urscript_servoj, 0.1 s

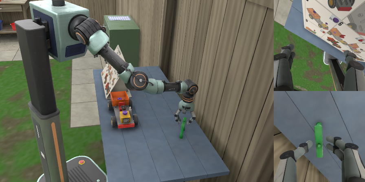R joints 26 34 50 31 -81 -142, 497 -543 895, 0 0 -100, -50 86 0, 35, tips 0 -27 145, 12 26 146, -12 25 147. L joints 20 16 88 15 -108 89, 515 334 990, 0 0 -100, 0 -100 0, 126, tips 0 75 145, 12 -74 147, -12 -74 147. Torso joints 883. Base. Camera -511 -1202 1778, 59 63 -51, 75 -67 4
servoj([0.4486, 0.5900, 0.8656, 0.5324, -1.4088, -2.4715]) # right
rq_move(184) # right
set_thumb([0.000, -0.027, 0.145]) # right
set_index([0.012, 0.026, 0.146]) # right
set_middle([-0.012, 0.025, 0.147]) # right
servoj([0.3491, 0.2738, 1.5444, 0.2703, -1.8935, 1.5619]) # left
rq_move(0) # left
set_thumb([0.000, 0.075, 0.145]) # left
set_index([0.012, -0.074, 0.147]) # left
set_middle([-0.012, -0.074, 0.147]) # left
set_torso([0.883])
set_base([0.000, 0.000, 0.0000])

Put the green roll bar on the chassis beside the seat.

rq_move(203) # right
set_thumb([0.000, -0.019, 0.145]) # right
set_index([0.012, 0.018, 0.146]) # right
set_middle([-0.012, 0.016, 0.147]) # right
set_base([0.000, 0.000, -0.0002])
